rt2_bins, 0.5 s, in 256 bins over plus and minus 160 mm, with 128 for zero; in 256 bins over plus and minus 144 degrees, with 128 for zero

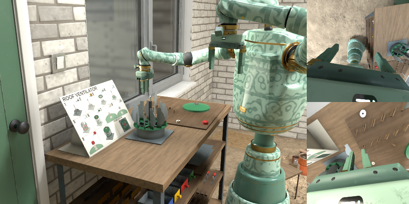R 507 -461 186, 0 -2 -100, -84 -55 1, 22. L 422 260 433, 0 0 -100, 43 -90 0, 110. Base. Camera 1010 1202 621, -30 -91 -28, -95 32 0

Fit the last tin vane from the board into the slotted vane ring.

0 84 29 112 128 128 115 205 128 128 128 128 128 128 0 128 128 128
